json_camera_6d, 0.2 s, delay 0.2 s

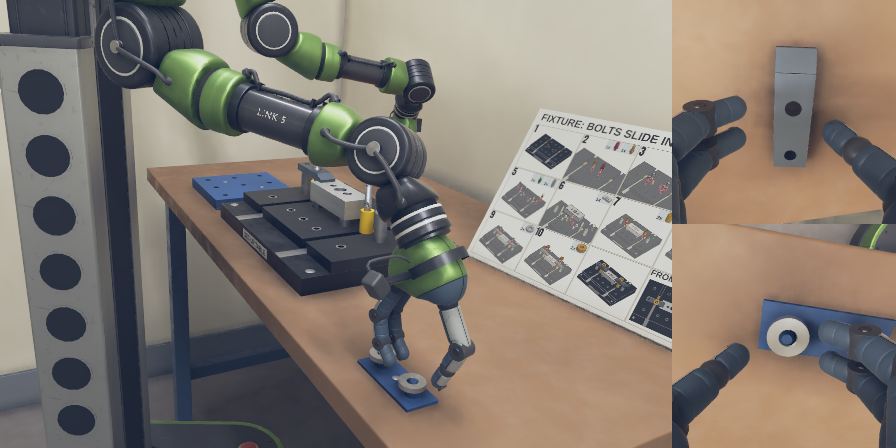R 91 155 677, -5 94 33, -67 -28 69, 46, tips 0 -32 145, 12 31 147, -12 31 147. L 153 -124 1461, -5 94 32, -17 -33 93, 50, tips 0 34 145, 12 -33 146, -12 -33 146. Base. Camera 413, 5 -94 -33
{"right": {"position": [0.091, 0.155, 0.677], "rotation": [-0.739, 0.188, -0.647, -0.672, -0.280, 0.686], "gripper": 0.046, "thumb": [0.000, -0.032, 0.145], "index": [0.012, 0.031, 0.147], "middle": [-0.012, 0.031, 0.147]}, "left": {"position": [0.153, -0.124, 1.461], "rotation": [-0.985, 0.004, -0.174, -0.165, -0.329, 0.930], "gripper": 0.050, "thumb": [0.000, 0.034, 0.145], "index": [0.012, -0.033, 0.146], "middle": [-0.012, -0.033, 0.146]}, "base": [0.000, 0.000, 0.000]}

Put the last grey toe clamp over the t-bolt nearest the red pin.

{"right": {"position": [0.091, 0.155, 0.677], "rotation": [-0.739, 0.189, -0.647, -0.672, -0.280, 0.685], "gripper": 0.046, "thumb": [0.000, -0.032, 0.145], "index": [0.012, 0.031, 0.147], "middle": [-0.012, 0.031, 0.147]}, "left": {"position": [0.161, -0.111, 1.476], "rotation": [-0.974, 0.022, -0.225, -0.219, -0.335, 0.916], "gripper": 0.051, "thumb": [0.000, 0.035, 0.145], "index": [0.012, -0.033, 0.146], "middle": [-0.012, -0.032, 0.147]}, "base": [0.000, 0.000, 0.000]}
